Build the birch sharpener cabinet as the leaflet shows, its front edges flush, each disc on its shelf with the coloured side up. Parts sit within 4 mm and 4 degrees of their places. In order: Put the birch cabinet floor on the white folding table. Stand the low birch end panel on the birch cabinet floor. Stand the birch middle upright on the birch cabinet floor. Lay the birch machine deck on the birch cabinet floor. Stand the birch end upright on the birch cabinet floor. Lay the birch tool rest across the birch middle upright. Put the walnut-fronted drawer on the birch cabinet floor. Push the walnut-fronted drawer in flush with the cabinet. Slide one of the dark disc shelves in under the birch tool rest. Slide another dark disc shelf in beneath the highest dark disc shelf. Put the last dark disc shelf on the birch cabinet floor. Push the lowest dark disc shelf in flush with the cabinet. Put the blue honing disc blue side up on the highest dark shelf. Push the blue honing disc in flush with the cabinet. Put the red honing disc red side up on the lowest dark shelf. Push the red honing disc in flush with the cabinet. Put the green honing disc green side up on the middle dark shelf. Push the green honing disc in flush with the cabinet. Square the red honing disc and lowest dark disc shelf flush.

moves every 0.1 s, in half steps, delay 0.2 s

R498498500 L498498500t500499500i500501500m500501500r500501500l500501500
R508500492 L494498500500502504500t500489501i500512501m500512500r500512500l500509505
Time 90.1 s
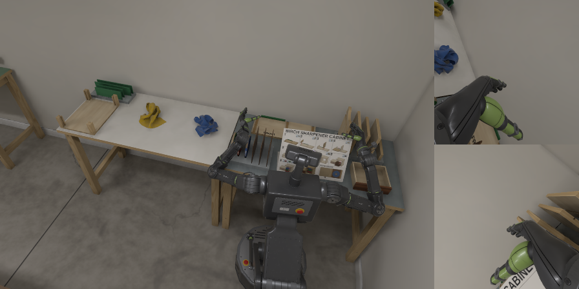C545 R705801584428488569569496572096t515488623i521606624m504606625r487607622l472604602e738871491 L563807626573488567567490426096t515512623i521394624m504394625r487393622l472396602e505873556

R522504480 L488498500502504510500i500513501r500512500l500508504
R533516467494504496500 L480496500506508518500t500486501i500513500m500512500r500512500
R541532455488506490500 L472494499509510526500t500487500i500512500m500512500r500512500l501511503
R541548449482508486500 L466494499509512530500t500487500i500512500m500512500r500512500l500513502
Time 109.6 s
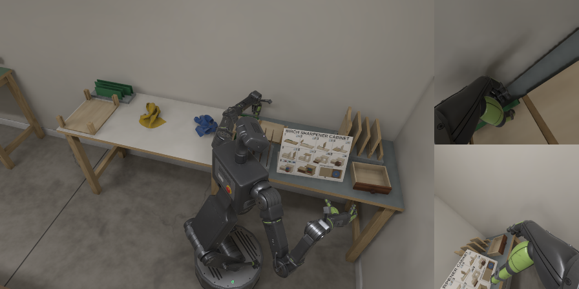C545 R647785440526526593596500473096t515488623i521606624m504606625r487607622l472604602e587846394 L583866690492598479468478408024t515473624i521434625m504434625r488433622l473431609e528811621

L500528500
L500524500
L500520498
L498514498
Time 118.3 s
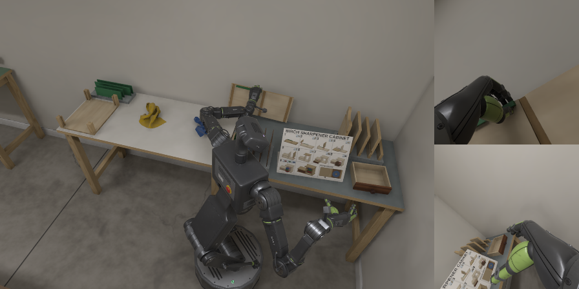C545 R647785440526526593596500473096t515488623i521606624m504606625r487607622l472604602e587846394 L582810692531541586485591461007t513466625i523446624m504444625r487444622l472445610e490807620

hold
hold
L502482482500504500500
L505470466500506500500
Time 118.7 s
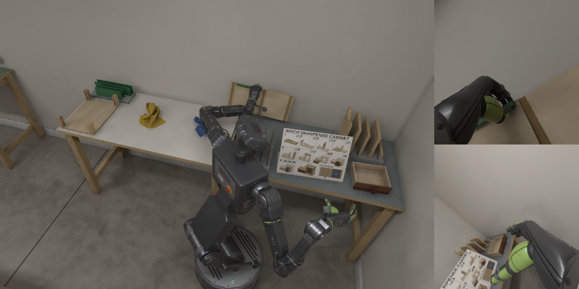C545 R647785440526526593596500473096t515488623i521606624m504606625r487607622l472604602e587846394 L582808692531541586485591461007t513466625i522445624m504444625r487444622l472445610e489806620

L511456452500512500500
L515450442500516498500t505461481
L517446438500518498500
L517450440500518500500
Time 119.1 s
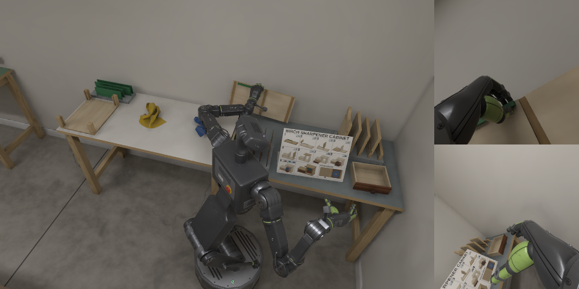C545 R647785440526526593596500473096t515488623i521606624m504606625r487607622l472604602e587846394 L584803685536541583482591462007t513466625i522445624m504444625r487444622l472445610e487804620

L511458454500512500500
L507470466500506500500
L504480480
L500490492500502498500
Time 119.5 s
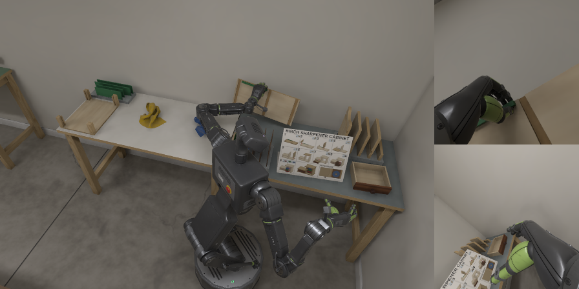C545 R647785440526526593596500473096t515488623i521606624m504606625r487607622l472604602e587846394 L588794674545541579479591464007t514466625i522445624m504444626r487444622l472445610e484800619

L498492496
hold
L498492494500500500500
hold
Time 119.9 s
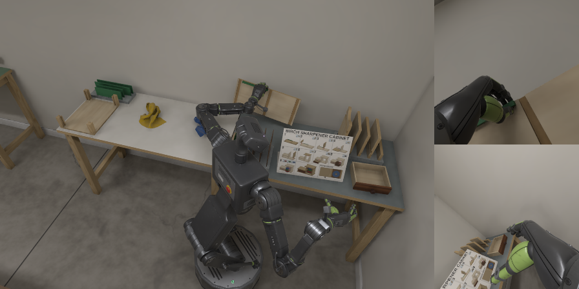C545 R647785440526526593596500473096t515488623i521606624m504606625r487607622l472604602e587846394 L589794673546541579479591465007t514466625i522445624m504444625r487444622l472445610e484800619

B499500503
B496502511
B490504522
Lt505461480 B485507533
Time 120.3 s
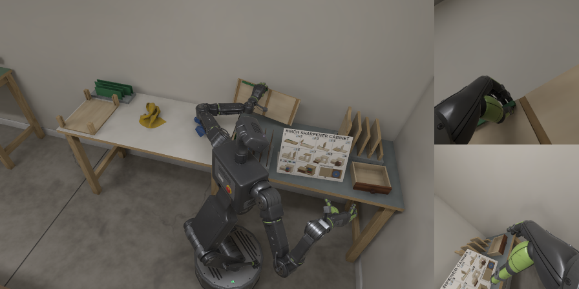C545 R647785441525526593597500474096t515488623i521606624m504606625r487607622l472604602e587846394 L587794673545541579479591464007t514466625i522445624m504444625r487444622l472445610e484800619

B480509544
B476510553
B472511561
B470512567
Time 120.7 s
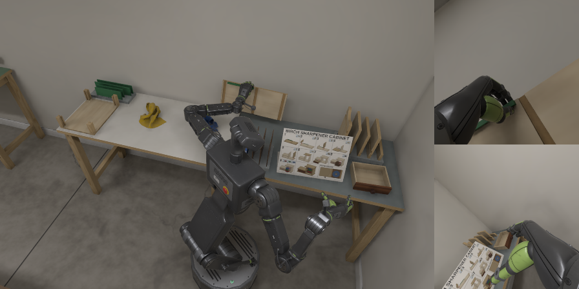C545 R644785453514526596599500485096t515488623i521606624m504606625r487607622l472604602e589846399 L559794677536541584483591462007t515466625i522445624m504444625r487445621l472445610e465799613

B468513572
B466513575
B465513577
B465513577
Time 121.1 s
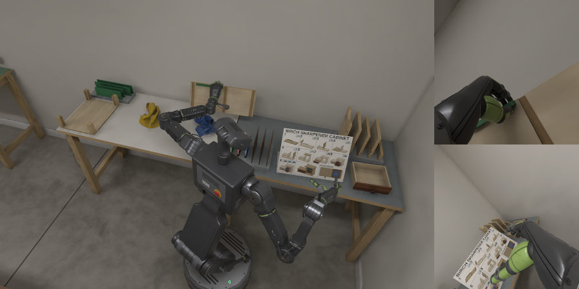C545 R635785475494526596600500506096t515488623i521606624m504606625r487607622l472604602e593846411 L505794677518541589491591460007t515466625i522445624m504444625r487445621l472445610e428799595

B466513575
B468512571
B471511564
Li498510496 B475510557
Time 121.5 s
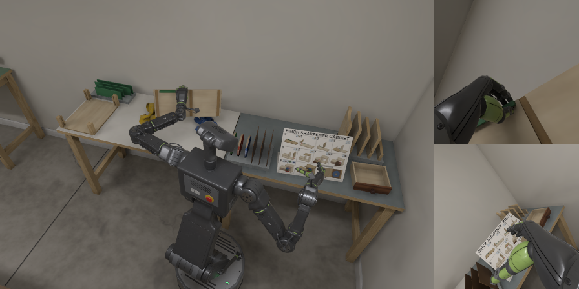C545 R620785497472526592596500529096t515488623i521606624m504606625r487607622l472604602e594846424 L446794662497541591501591459007t514466625i522445624m504444625r487445621l472445610e391800565

Lt506461480 B479509549
B483508540
B487506528
B492503517
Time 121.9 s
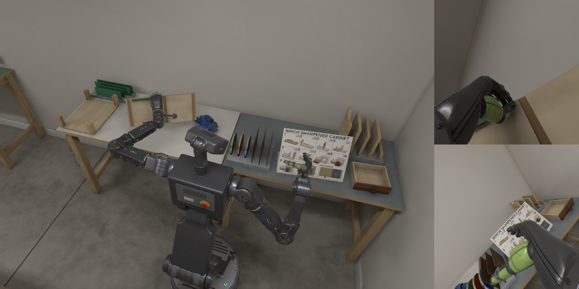C545 R607785509457526586589500545096t515488623i521606624m504606625r487607622l472604602e593846435 L408793644481541589508591460007t514466625i521445624m504444625r487444622l472445610e368800537

hold
hold
hold
hold
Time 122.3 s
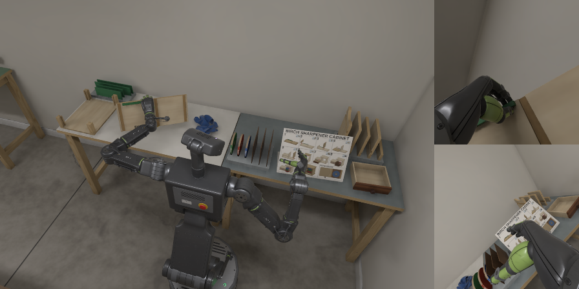C545 R603785512453526585587500548096t515488623i521606624m504606625r487607622l472604602e593846438 L398793638478541588509591460007t514466625i521445624m504444625r487444622l472445610e362800526

hold
hold
hold
hold
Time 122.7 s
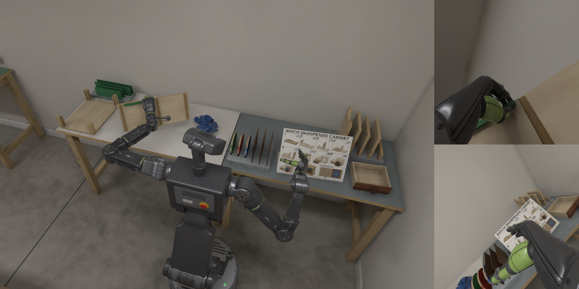C545 R604785513453526585588500548096t515488623i521606624m504606625r487607622l472604602e593846438 L399794639478541588509591460007t515466625i521445624m504444625r487445621l472445610e362800527

hold
hold
L518500486500502500500t506460480
L534510475500506500500
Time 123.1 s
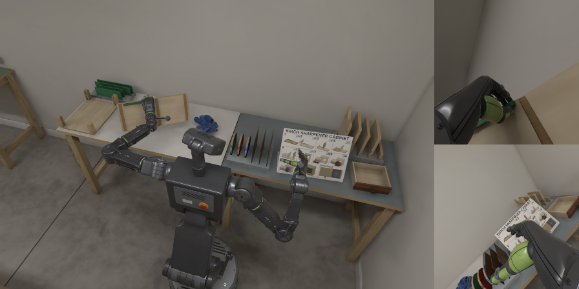C545 R603785513453526585588500548096t515488623i521606624m504606625r487607622l472604602e593846438 L399794639478541588509591460007t515466625i521445624m504444625r487445621l472445610e362800527

L553520465500514500500
L565524459500518498500
L575530453500524498500
L577532452500528498500
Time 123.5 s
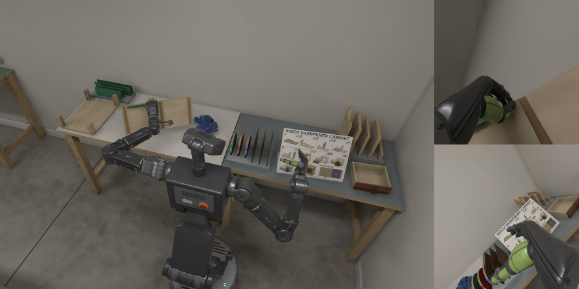C545 R603785513453526585588500548096t515488623i521606624m504606625r487607622l472604602e593846438 L408798634484541590506591459007t515466625i521445624m504444625r487445621l472445610e362800526

L575532453500528500500
L573532453502530500500
L573532455502530498500
L575532455500528498500
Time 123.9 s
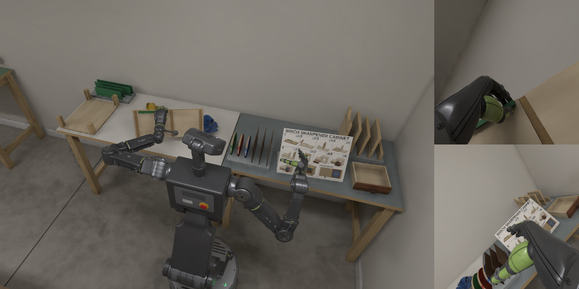C545 R604785513453526585588500548096t515488623i521606624m504606625r487607622l472604602e593846438 L425807624502541591498591459007t515466625i521445624m504444625r487445621l472445610e361800525

L573530457500524500500
L567528461500520500500
L553520467500514500500
L536512475500508500500
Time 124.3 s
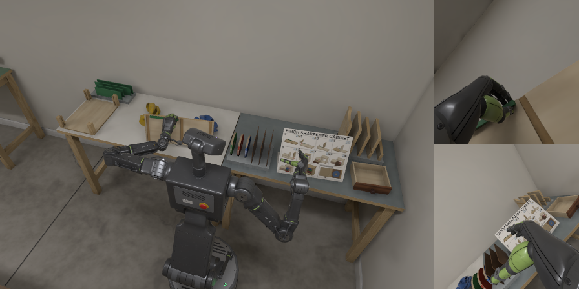C545 R604785513453526585588500548096t515488623i521606624m504606625r487607622l472604602e593846438 L442815615520541589490591460007t515466625i521445624m504444625r487445621l472445610e362805526

L516502486500504498500
L504496494
hold
hold
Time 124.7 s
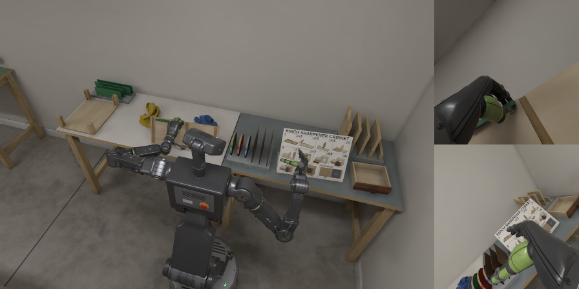C545 R604785513453526585588500548096t515488623i521606624m504606625r487607622l472604602e593846438 L449819612525541588488591461007t515466625i521445624m504444625r487445621l472445610e364810528

hold
hold
L500510496500504500500
L500526496502506498500
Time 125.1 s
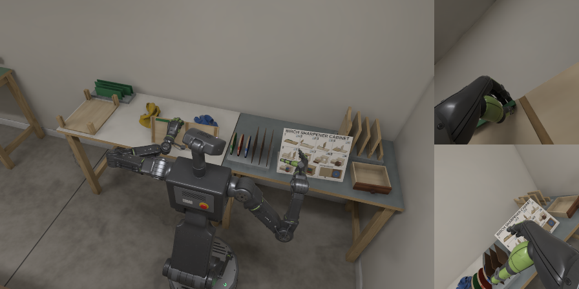C545 R604785513453526585588500548096t515488623i521606624m504606625r487607622l472604602e593846438 L448819612525541588488591461007t515466625i521445624m504444625r487445621l472445610e364810528

L498534498502506496500
L498532500502508496500e502506500
L498532500502508496500e502506500
L500530502500508498500e504510500
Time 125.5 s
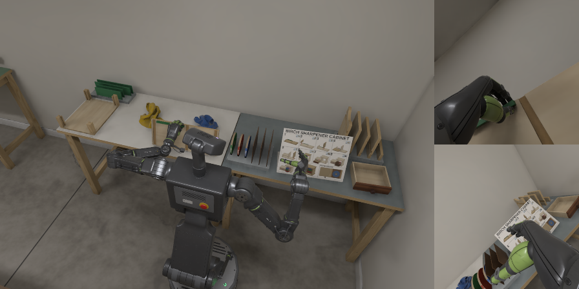C545 R604785513453526585588500548096t515488623i521606624m504606625r487607622l472604602e593846438 L449825612530539587488592463007t515466625i521445624m504444625r487445621l472445610e364812527

L504520514492504500500e506508506
L509508528482502502500e508502514
L513506538474500507500t505460479m501508496
L513506542472500509500
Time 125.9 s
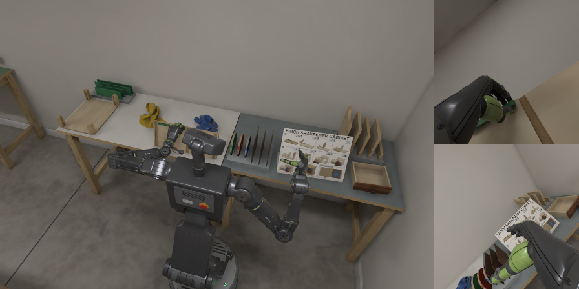C545 R604785512453526585588500548096t515488623i521606624m504606625r487607622l472604602e593846438 L449832615534542584487591460007t515465625i521444625m504443626r487444622l472445610e365814528

L513510544470500509500
L513512544470498509500
L513514542472498509500
L513514540472498509500
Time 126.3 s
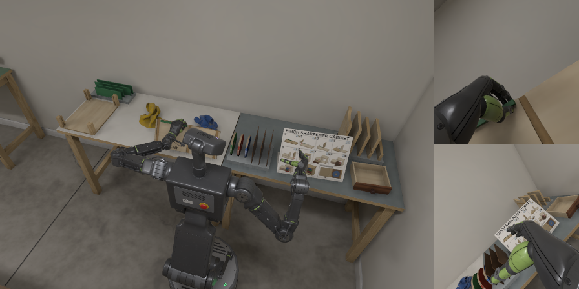C545 R604785512453526585588500548096t515488623i521606624m504606625r487607622l472604602e593846438 L452834625530560574481580443007t515464625i521443625m504443626r487444622l472445610e368814533

L513516538470498509500
L513518536470498509500
L511520534472498509500
L511522532472498511500e531478541
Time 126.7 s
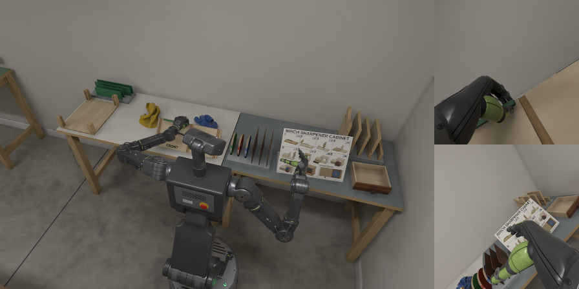C545 R604785513453526585588500548096t515488623i521606624m504606625r487607622l472604602e593846438 L455839634525576560478565427007t515464625i521443625m504443626r487444622l472445610e374814541

L509522526472498511500
L508524522472498511500t505462480i499513495m500510495
L506528518472498511500
L506530516472498511500
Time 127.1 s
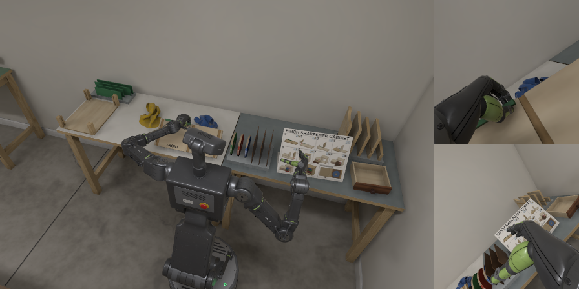C545 R604785513453526585588500548096t515488623i521606624m504606625r487607622l472604602e593846438 L457845641518588543474547415007t515464625i521443625m504442626r487443622l472445610e380810550

L504530512472498511500
L504532510472498511500
L502532508474498511500
L502534506474500513500
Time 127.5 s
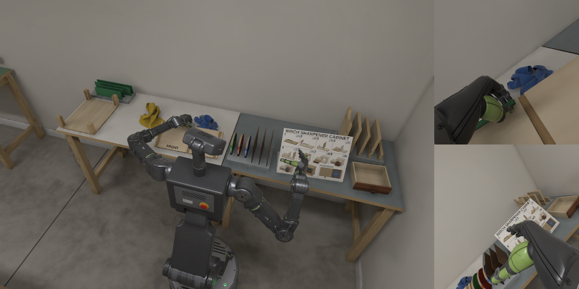C545 R604785513453526585588500548096t515488623i521606624m504606625r487607622l472604602e593846438 L458854644510597524472526407006t515464625i522442625m504442626r487444622l472445610e388808557

L502536504472500513500
L502538504472498511500t504463480i498515494r501507497
L502538504472498511500
L502536502474500511500
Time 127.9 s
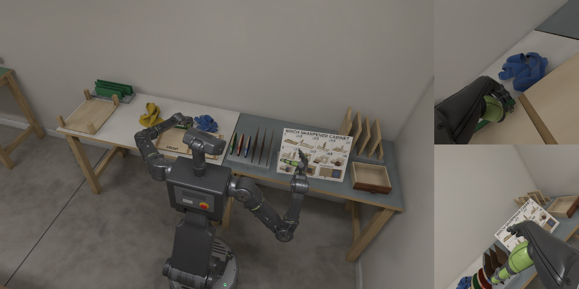C545 R604785513453526585588500548096t515488623i521606624m504606625r487607622l472604602e593846438 L458862646502600504471504404007t515463624i522442625m504442626r487444622l472445610e397808563

L500528502480500508500
L500522502484498506500
L500518502486498504500
L500514500488500504500
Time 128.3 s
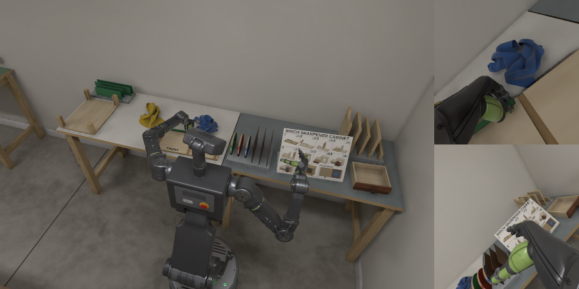C545 R604786513453526585588500548096t515488623i521606624m504606625r487607622l472604602e593846438 L459871646496599487472486405007t515463624i520442625m504442626r487444622l472445610e408809567

L500506498
hold
hold
L496504492498502502500
